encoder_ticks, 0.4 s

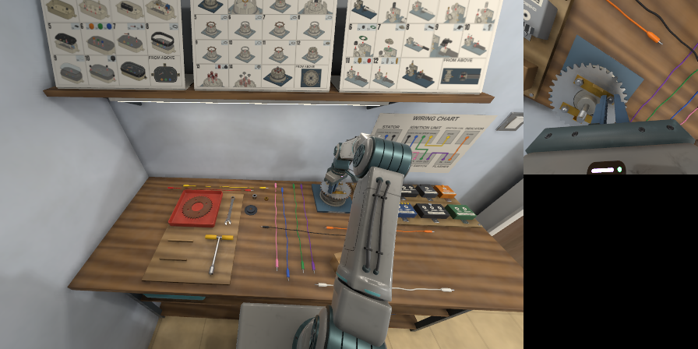R joints 20 51 9 76 -9 54 -47, 660 -163 101, -1 0 -100, -60 80 0, 12. Torso joints 591. Base. Head 2 41. Camera 7 153 761, 75 3 -66, 4 -100 0
2277,2631,2145,2908,1951,2664,1518,12,591,0,0,2048,2074,2517

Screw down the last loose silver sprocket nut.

2194,2629,2006,2908,2082,2658,2026,0,591,0,0,2048,2074,2517
